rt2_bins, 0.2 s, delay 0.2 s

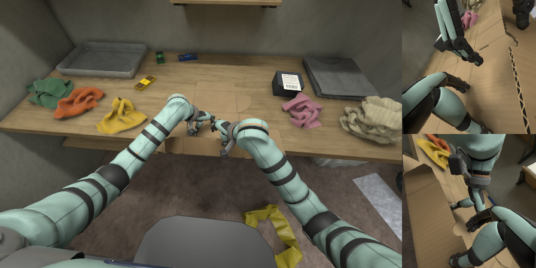R 463 -19 869, 13 9 -99, 82 54 16, 55, tips 12 5 105, 18 72 106, 3 72 105. L 537 41 814, 1 0 -100, -64 77 -1, 79, tips 13 6 104, 18 -85 105, 4 -86 105. Base. Head 6 49. Camera 122 8 1375, 56 6 -82, 10 -100 -1

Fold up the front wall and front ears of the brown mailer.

0 132 128 119 123 136 128 141 128 128 128 128 128 128 128 128 128 128 128 128 128 128 128 5 128 128 128 128 128 128 128 128 128 128 128 128 128 128
